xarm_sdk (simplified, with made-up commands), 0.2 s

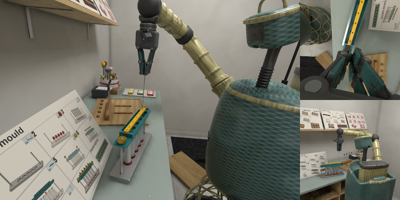R 509 120 358, 0 -1 -100, 100 7 0, 7. Base. Camera 282 745 474, 28 -89 -35, -94 -33 8
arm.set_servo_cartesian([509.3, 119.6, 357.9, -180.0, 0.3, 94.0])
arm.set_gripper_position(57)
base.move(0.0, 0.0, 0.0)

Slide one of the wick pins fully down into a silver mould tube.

arm.set_servo_cartesian([509.5, 119.4, 352.7, -180.0, 0.3, 94.0])
arm.set_gripper_position(0)
base.move(0.0, 0.1, 0.0)
